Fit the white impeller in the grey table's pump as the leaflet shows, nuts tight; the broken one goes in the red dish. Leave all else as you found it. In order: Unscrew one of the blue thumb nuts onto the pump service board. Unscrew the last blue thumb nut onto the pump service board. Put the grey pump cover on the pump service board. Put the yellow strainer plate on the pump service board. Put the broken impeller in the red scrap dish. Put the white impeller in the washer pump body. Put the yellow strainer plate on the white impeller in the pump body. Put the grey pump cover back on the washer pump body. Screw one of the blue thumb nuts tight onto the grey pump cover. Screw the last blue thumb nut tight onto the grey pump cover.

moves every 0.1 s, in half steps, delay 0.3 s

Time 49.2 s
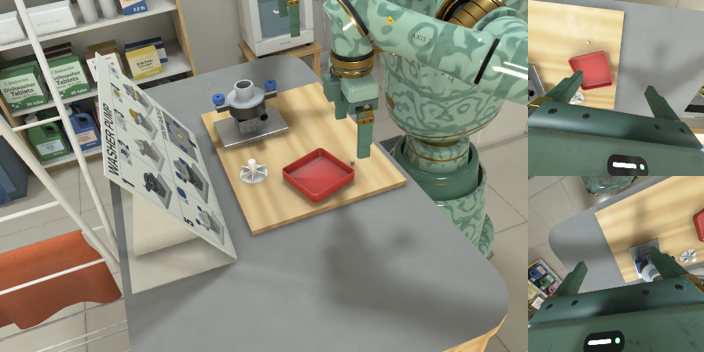C541 R498612511500600500520500402110e497561583 L521623416500600499519500402110e583585384

hold
B500503501
B499511505
L501500499 B498522510
B497531515
R503498494 B496539518
R503498500 B496544520
B496546521
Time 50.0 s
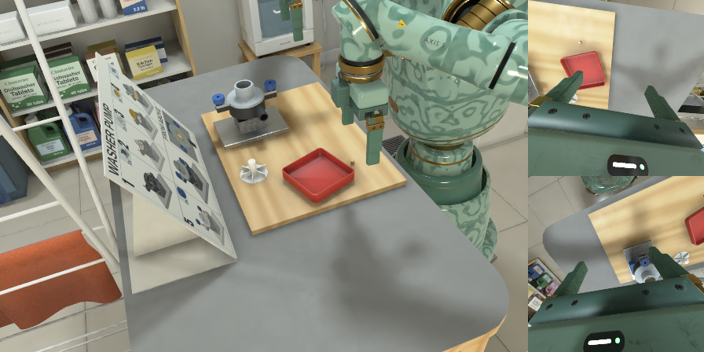C541 R500612500500600499522500403110e498561572 L526623406500600499522499402110e590585375

B495545521
B496542520
B497536517
B497527512
B498516507
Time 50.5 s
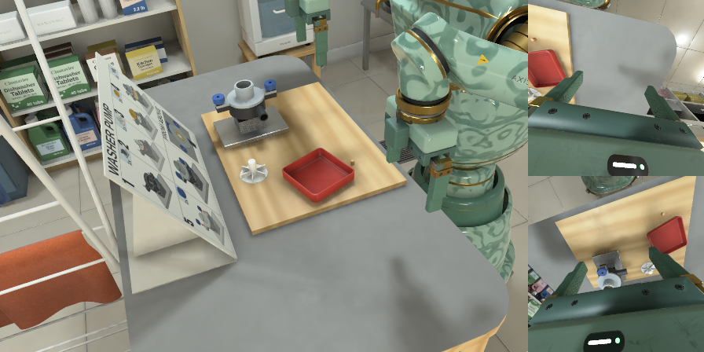C541 R510612469500600500530500405110e501561542 L542623378500600500529500404110e608585352

hold
hold
hold
hold
hold
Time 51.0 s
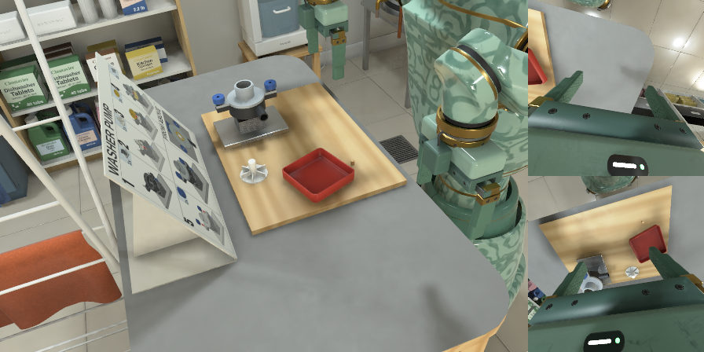C541 R513612460500600500532500405110e503561532 L548623369500600499532500405110e615585345

hold
hold
hold
hold
E495497
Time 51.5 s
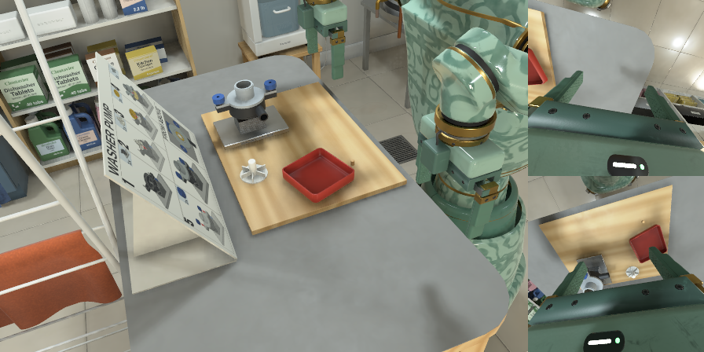C541 R513612460500600500532500405110e503561532 L548623369500600499532500405110e615585345

E475487
E444471
E410454
E384440
E371433
E374435
E393445
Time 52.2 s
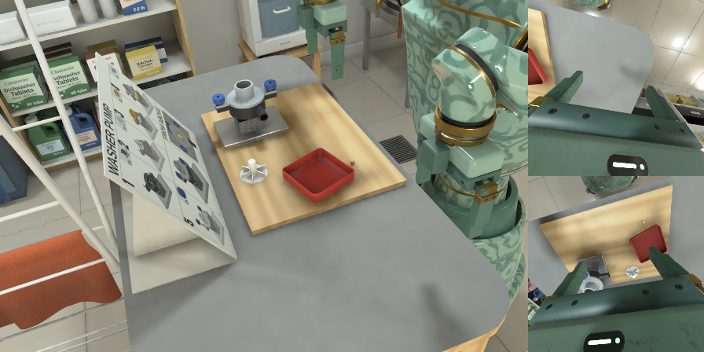C541 R513612460500600500532500405110e503561532 L548623369500600499532500405110e615585345

E425461
hold
hold
hold
hold
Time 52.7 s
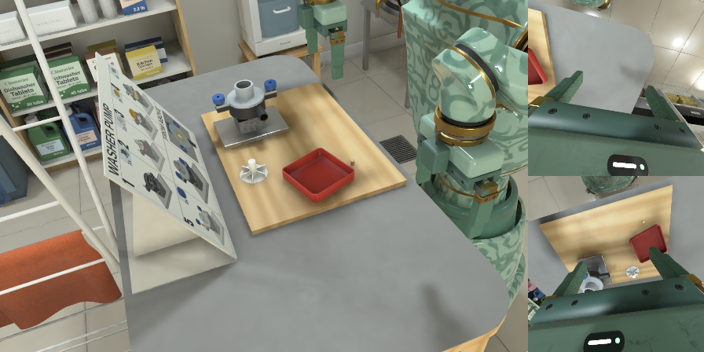C541 R513612460500600500532500405110e503561532 L548623369500600499532500405110e614585345

hold
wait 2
R500492502500518500500
R500484502500540500496
R496480506500568500500
R490478512500590500490
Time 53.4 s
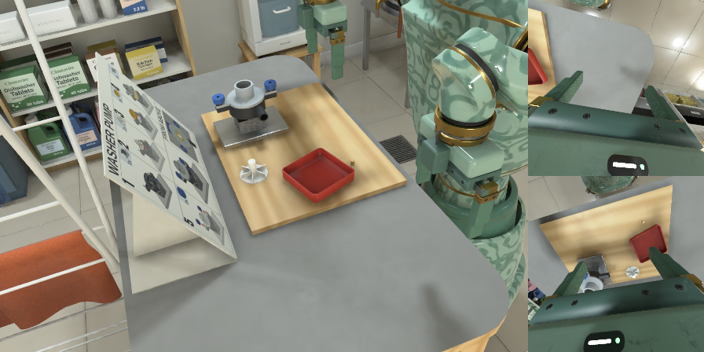C541 R513612460500600500531500405110e503561532 L548623369500600499532500405110e614585345

R479482517500602500500
R473490523500606500491
R469496527500606500500
R469498527502606500491
R469498529502606500500
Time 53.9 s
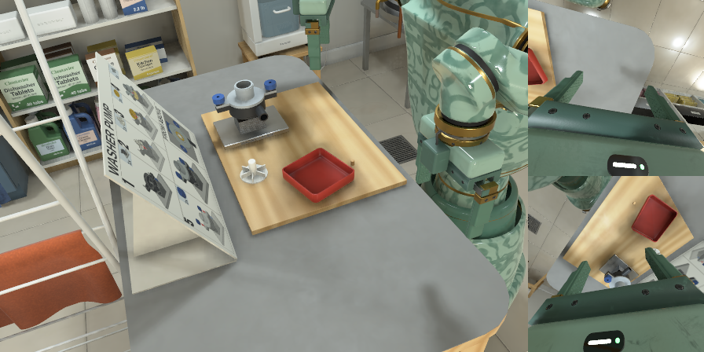C541 R510607463500600500457500410089e504560536 L548623369500600499532500405110e615585345

R467498529500606500491
R467500529500606500500
R467500529502606500491
R469500527502606502500
R469502525500608502493
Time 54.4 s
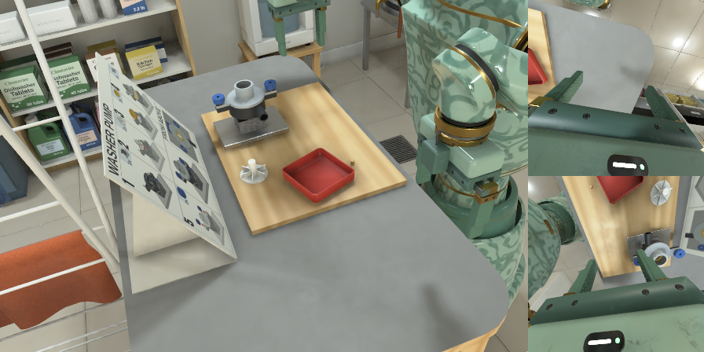C541 R501607470500600500401500487071e503562543 L548623369500600499532500405110e615585345

R471506525500608500500
R473508523502606500494
R475510521502606500500
R479512519502606500495
R481516517500606500500
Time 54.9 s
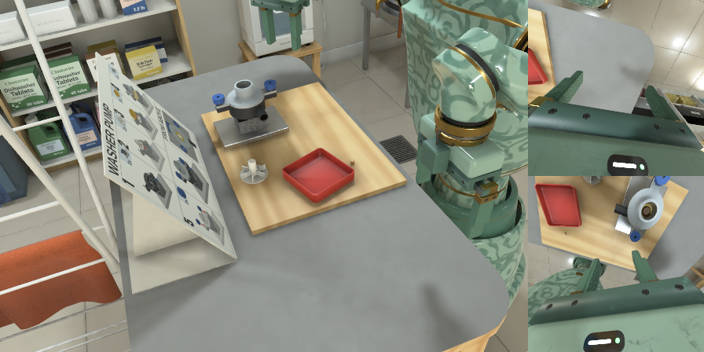C541 R492608477500600500435501576049e502565549 L548623369500600499532500405110e615585345

R481518515500606502497
R485522513502606502500
R488526512502606500500
R490528510500606500500
R492532508500606500497
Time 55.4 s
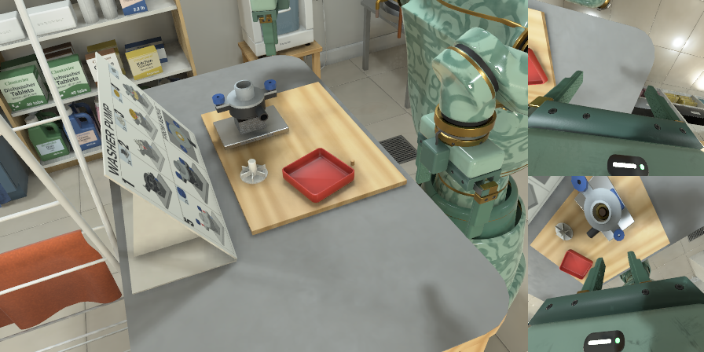C541 R486612482500600500529500596041e500571552 L548623369500600499532500405110e615585345

R496534506502606500500
R498534504502600500500
R498528502500578500500
R500520502500554500500
R502510502500528500500
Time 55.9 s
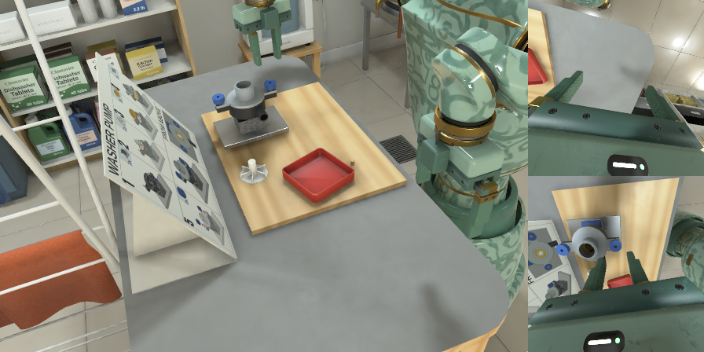C541 R484621484500600500596500529038e497579554 L548623369500600499532500405110e615585345

hold
hold
hold
hold
R500510500500508500500
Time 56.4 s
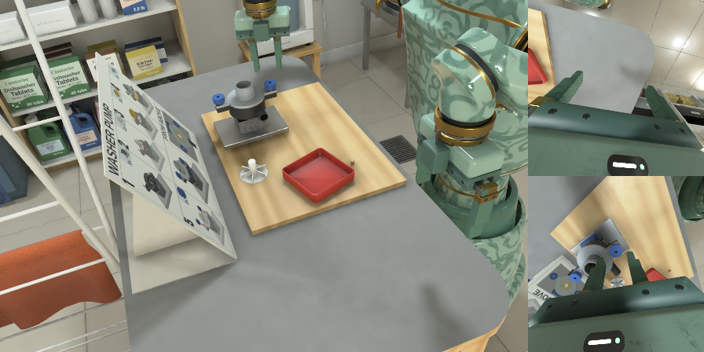C541 R484624484500600500600500495038e497582555 L548623369500600499532500405110e615585345

R500522500500520500500
R502538500500530500500
R502548500500534500500
R500544502500524500500
R500528502500510500500
R502512500
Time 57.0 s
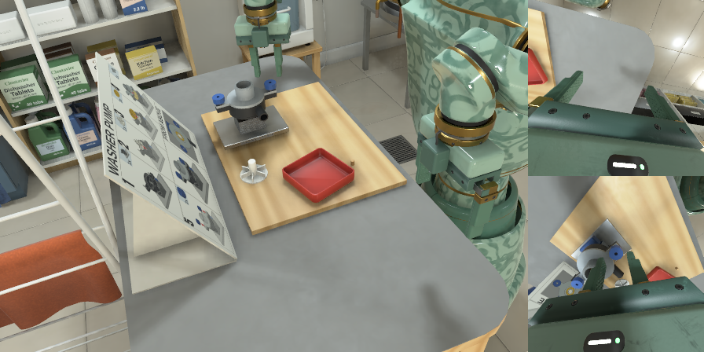C541 R484631484500600500598500479038e495588555 L548623369500600499532500405110e614585345

R502504500500500500462
hold
hold
hold
hold
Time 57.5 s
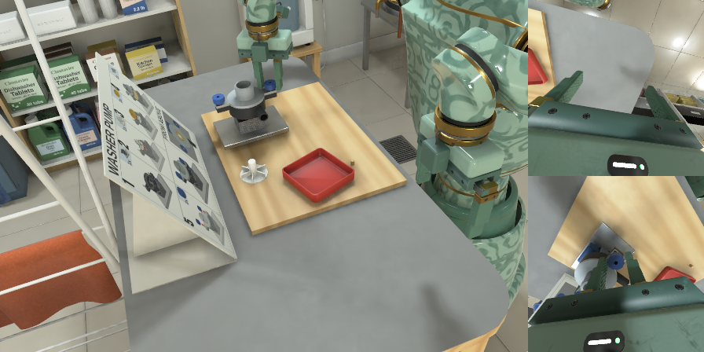C541 R484636484500600500596500471027e495590555 L548623369500600499532500405110e615585345

hold
R500500500500470500500
R500500500500436500500
R500500500500410500500
R500500500500396500500
R500500500498390500500
R500500500498390500500
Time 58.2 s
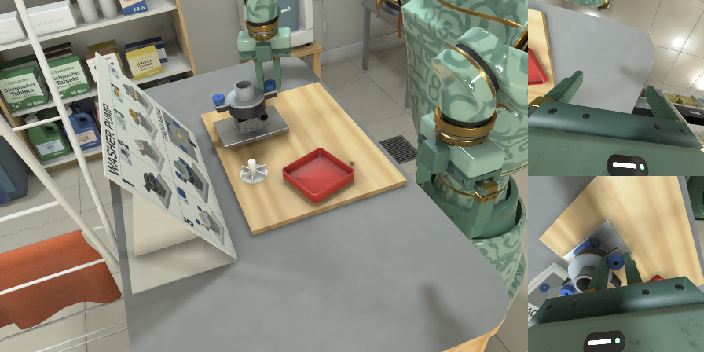C541 R484636484500600500599500512027e495588555 L548623369500600499532500405110e614585345

R500500500500390500500
R498500500500390500500
R498500500500388500500
R498500500498388500500
R498500500498390500500
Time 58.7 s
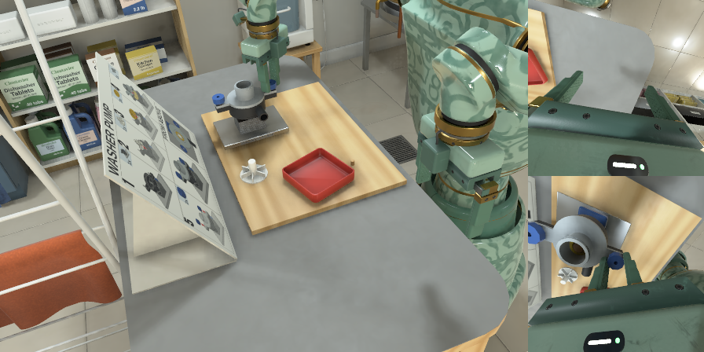C541 R484636484500600500541500591026e496584555 L548623370500600499531499405110e614585345

R498500500498390500500
R498500498498388500500
R498500498498388500500
R498500498498390500500
R498500498498390500500
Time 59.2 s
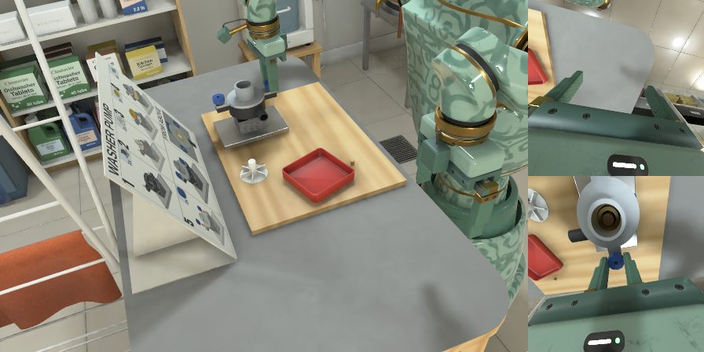C541 R484636484500600500443500582026e497580555 L548623370500600499532499405110e614585345

R498500498498388500500
R500500498498388498500
R500498498498390498500
R500498498498390498500
R500498498498388498500
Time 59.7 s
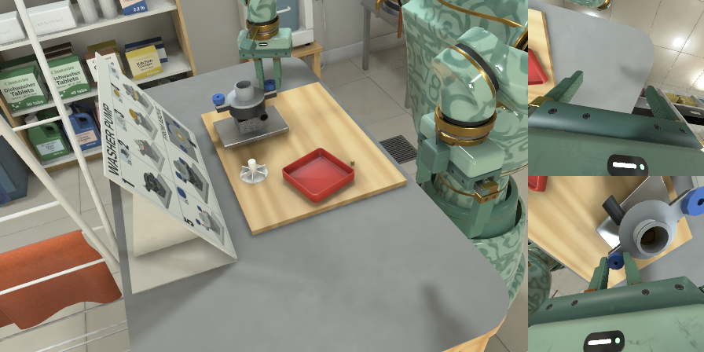C541 R484636485500600501400500493026e498577555 L548623370500600499532499405110e614585345

R500498498498388498500
R500498498500388498500
R502498498500388500500
R502498498500390500500
R502498498500392500500
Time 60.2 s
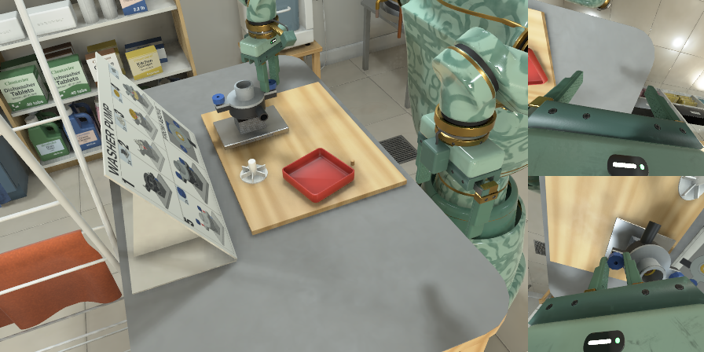C541 R484636484500600500456500410026e499575555 L548623370500600499532499405110e614585345

R502498498500404500500
R502498498500422498500
R502498500500456498500
R502498500500484500500
hold
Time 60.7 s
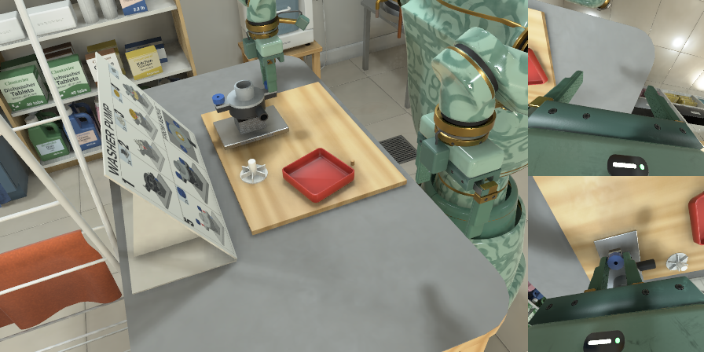C541 R484636484500600500544500410026e500573554 L548623370500600499532499405110e614585345

hold
R502498500498502500512
hold
R502500500500500500500
R500500500
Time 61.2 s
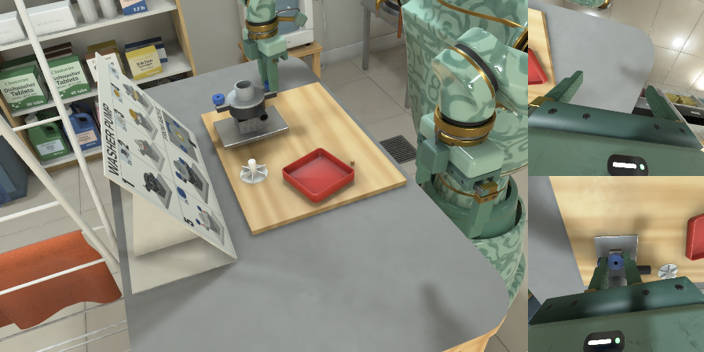C541 R484636484500600500550500413035e500573555 L548623369500600499532499405110e615585345

R500500500500516500500
R500498500500546500500
R502498502500576500500
R502500500500596500500
R500500500500606500500
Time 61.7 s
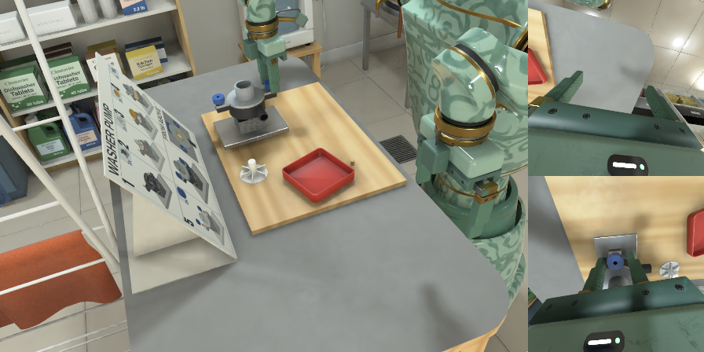C541 R484636484500600500536500407038e499573555 L548623369500600499532499405110e615585345

R500498500500608500500
R502500502502610500500
R502500502502610500500
R500498500500608502500
R500498500500608502500e500502502
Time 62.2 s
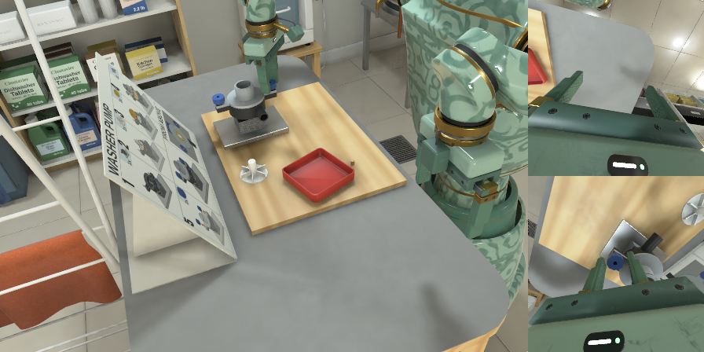C541 R484636484500600500444500417038e499575555 L548623369500600499532499405110e615585345

R502500500500610500500
R502500500500610500500
R500500500500608500500
R500498500500608500500
R502500500502610500500
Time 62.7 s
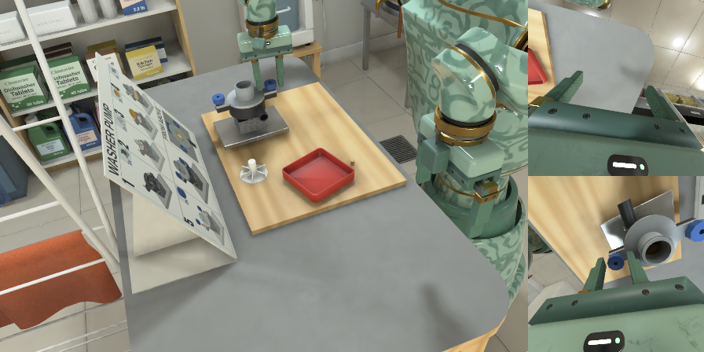C541 R484636484500600500400500505038e498577555 L548623369500600499532500405110e615585345

R502500500502610500500
R500498500500608500500
R500498502500608500500
R502500502502610500500
R502500500502610502500
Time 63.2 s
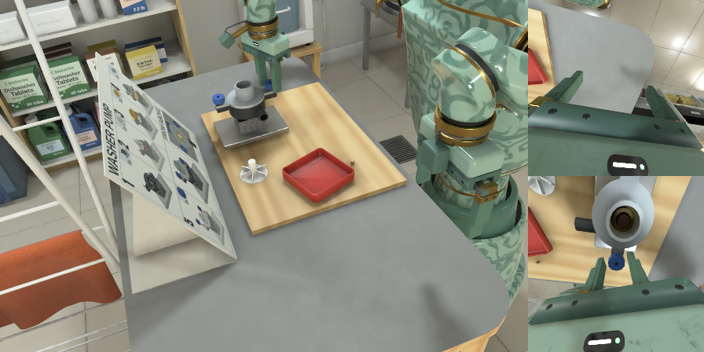C541 R484636484500600500451500587038e497581555 L548623369500600499532500405110e615585345

R502500500500608502500
R500498500500608500500
R500500502500608500500
R502500500502608500500
R502500500500602500500
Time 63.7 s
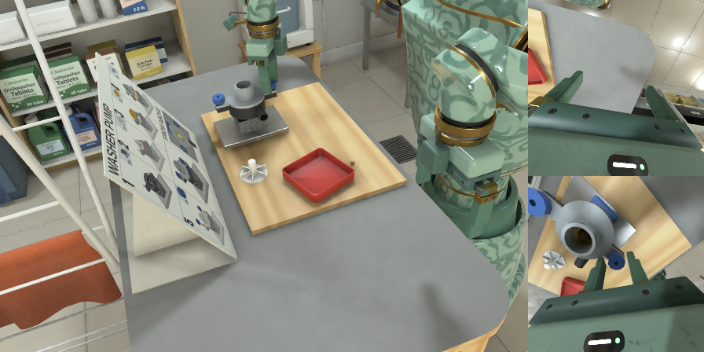C541 R484636484500600500549500587038e496585556 L548623369500600499532500405110e615585345

R500498500500588500500
R502500502500562500500
R502498500500530500500
hold
hold
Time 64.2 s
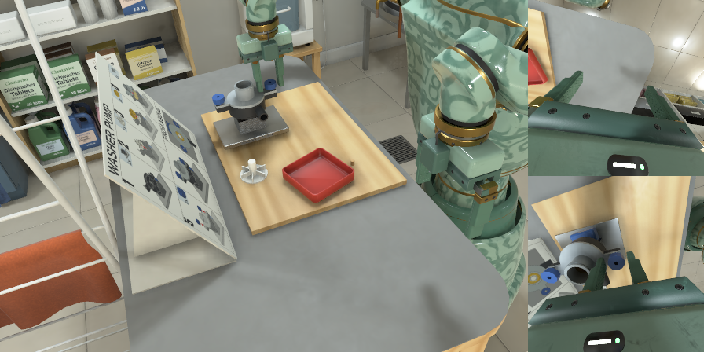C541 R484636484500600500598500522038e495588555 L548623369500600499532499405110e615585345

R500500500500498500462
hold
hold
hold
R500500500500482500500
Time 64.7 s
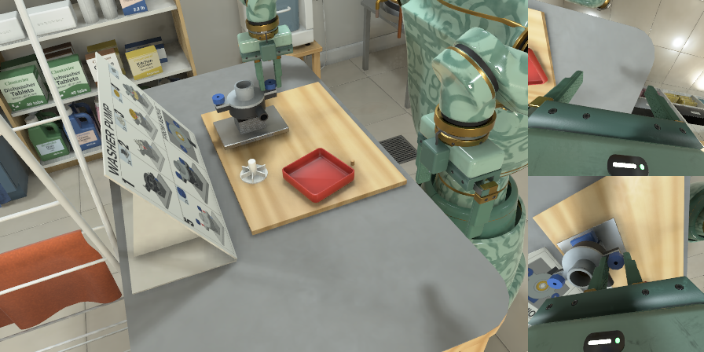C541 R484636484500600500598500519027e495589555 L548623369500600499532499405110e615585345

R500500500500452500500
R500500500500424500500
R500500500500404500500
R500500500500392500500
R500500500500388500500
R500500500498388500500
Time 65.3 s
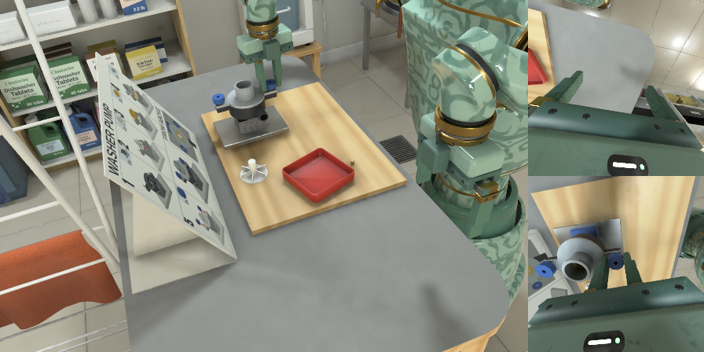C541 R484636484500600500582500557026e496586555 L548623370500600499532499405110e615585345

R498500500498388500500
R498500500498388500500
R498500500498390500500
R498500500498390500500
R498500498498388500500
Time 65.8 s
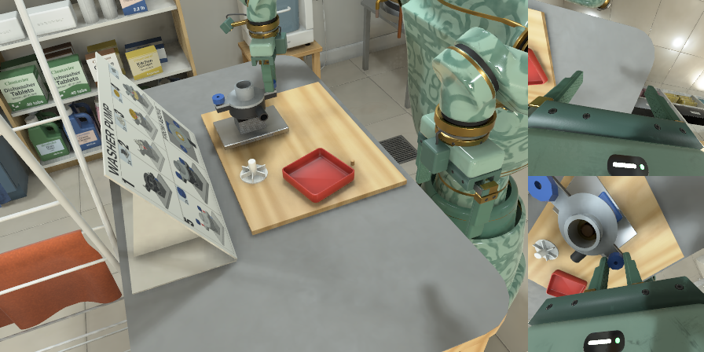C541 R484636484500600500493500600026e497582555 L548623370500600499532499405110e615585345

R498500498498388500500
R500500498498388498500
R500500498498388498500
R500500498498388498500
R500500498498388498500
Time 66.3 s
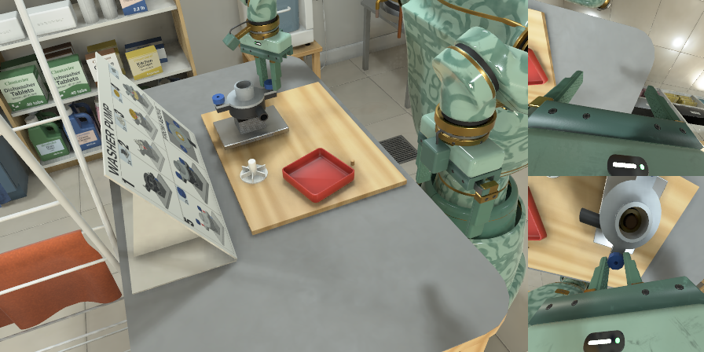C541 R484636484499600500411499545026e498578555 L548623370500600499531499405110e614585345

R500500498498388498500
R500500498500388498500
R500500498500388498500
R502500498500390498500
R502500498500390498500
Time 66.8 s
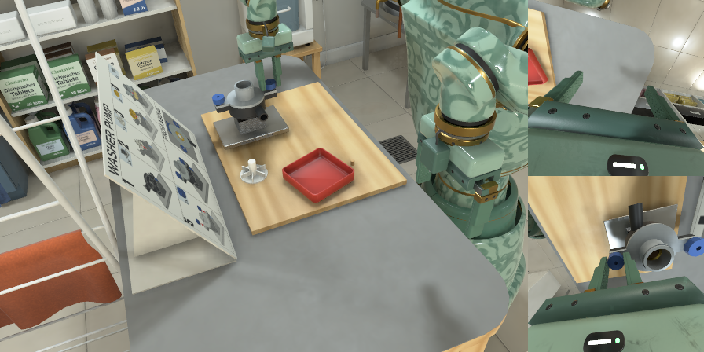C541 R484636484500600500416500445026e499576555 L548623370500600499532499405110e615585345

R502500498500388498500
R502500498500388500500
R502500500500396500500
R502500500500410500500
R502500500500436500500
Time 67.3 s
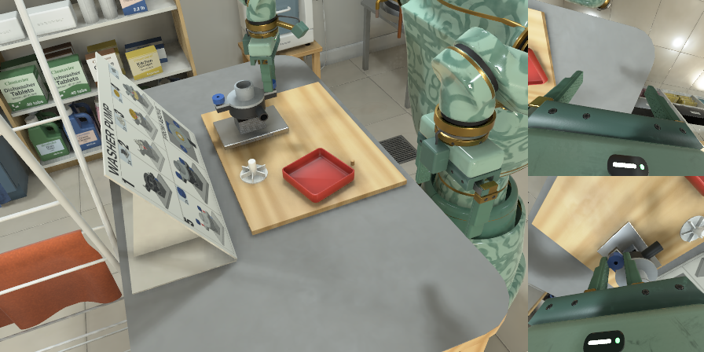C541 R484636484500600500504500400026e499574555 L548623370500600499532499405110e615585345

R502500500500470500500
hold
hold
R502500500500500498512
hold
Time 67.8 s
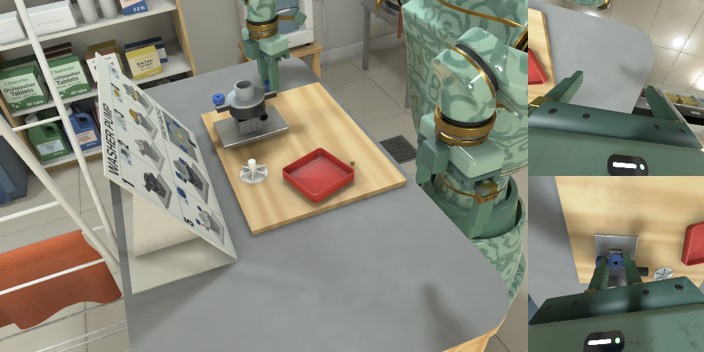C541 R484636484500600500558500419026e500573555 L548623369500600499532499405110e615585345

hold
hold
R500498500498504500500
R500498500500528502500
R500498502500556500500
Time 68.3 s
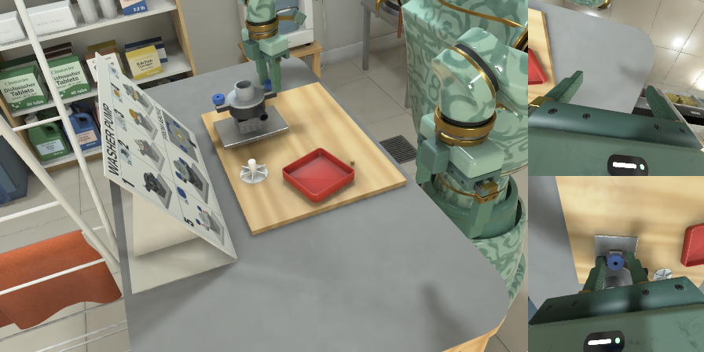C541 R484636484500600500558500419038e500573554 L548623369500600499532500405110e615585345

R502500500500582500500e500500500
R500500500500598500500
R502498500502604500500
R502498502500606500500
R500500500500606502500
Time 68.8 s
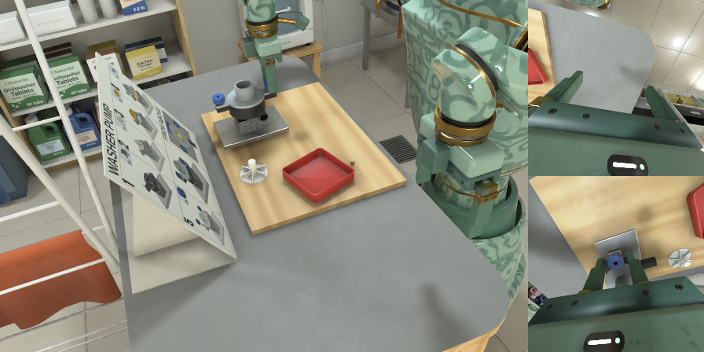C541 R484636484500600500505500400038e499573555 L548623369500600499532499405110e615585345

R500500500500606500500
R502500500500606500500
R502498500500606500500
R502498500500606500500
R500500502502606500500
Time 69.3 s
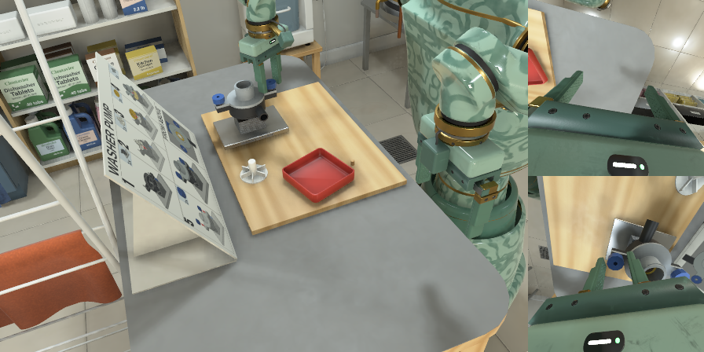C541 R484636484500600500419500441038e499576555 L548623369500600499532500405110e615585345

R500500500502606500500
R502498500500606500500
R502500500500604502500
R502500502500604500500
R500500500500606500500
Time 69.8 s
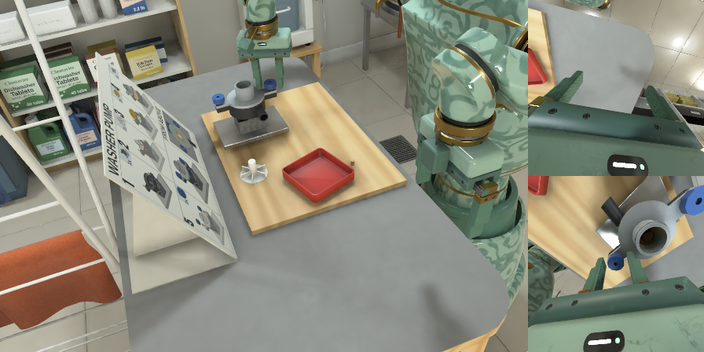C541 R484636484500600500406500535038e498578555 L548623369500600499532500405110e615585345

R500498500502606500500
R500498500502606500500
R502498500500606500500
R502500502500606500500e498508500
R500500500502606500500
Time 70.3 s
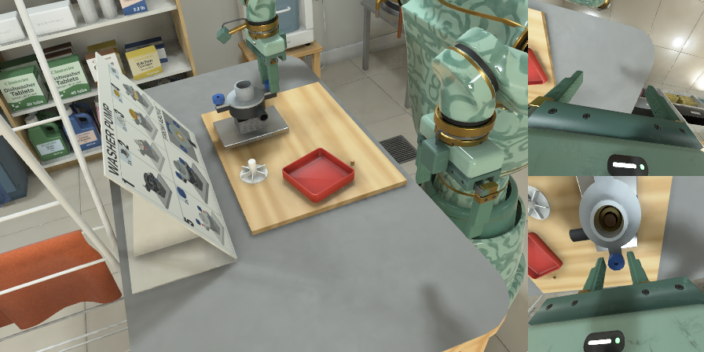C541 R484635484500600500477500597038e497582555 L548623369500600499532500405110e615585345

R500500500502606500500
R502500500500606500500
R502500502500606500500
R502500502502604500500
R500498500502604500500
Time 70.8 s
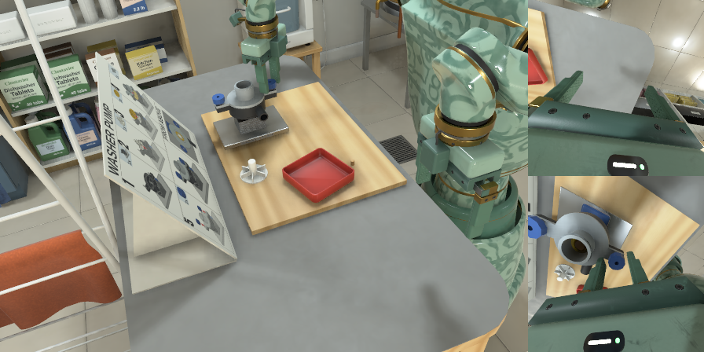C541 R484636484500600500569500572038e496585556 L548623369500600499532500405110e615585345

R500498498500604500500
R502500500500590500500
R502500502500570500500
R500498500500540500500
R502500500500514500500
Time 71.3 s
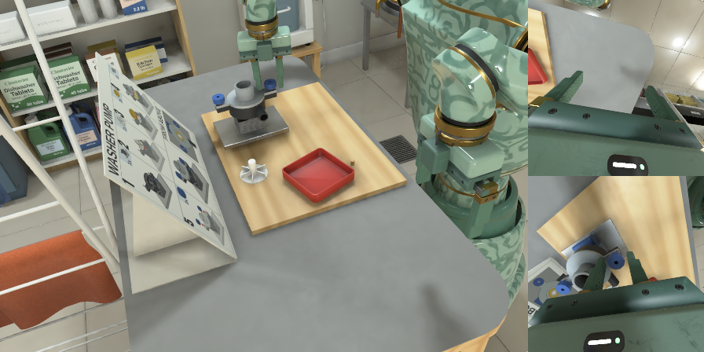C541 R484636484500600500599500487038e495589555 L548623369500600499532500405110e615585345

R502500500
R500498500500500500462
R500498500
hold
hold
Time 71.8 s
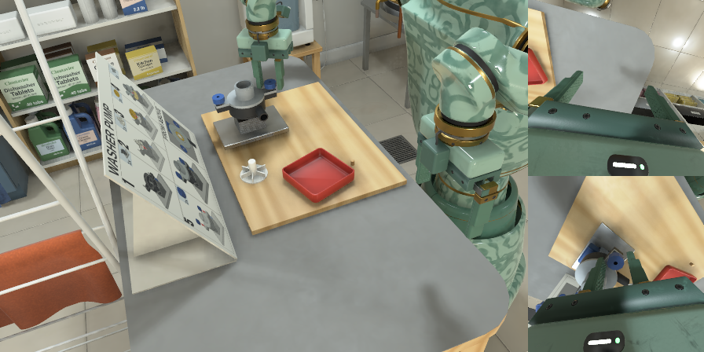C541 R484636484500600500595500469027e495590555 L548623369500600499532499405110e615585345

R502500502500494500500
R502500502500472500500
R502500502500444500500
R500500500500418500500
R500500500500402500500
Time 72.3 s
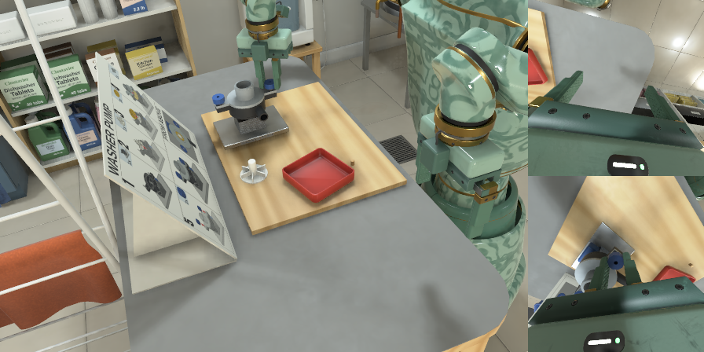C541 R484636484500600500598500478025e495590555 L548623369500600499532500405110e615585345

R500500502500396500500
R500500502500394500500
R500500502500394500500
R500500500500394500500
R498500500498394500500
